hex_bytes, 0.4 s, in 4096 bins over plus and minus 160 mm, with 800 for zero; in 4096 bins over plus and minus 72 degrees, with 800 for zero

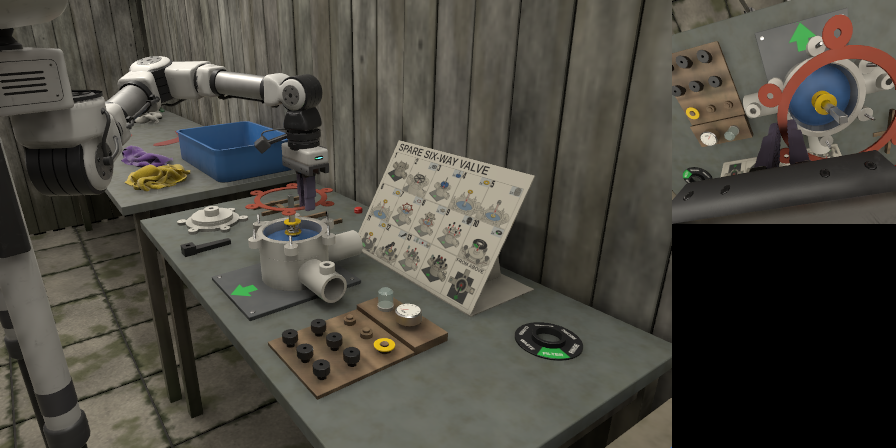R -71 343 998, 0 100 0, -54 0 84, 12. Base. Camera 1310, -1 37 93, 100 3 0

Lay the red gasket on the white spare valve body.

8057FD9BF800800800FFF800800800
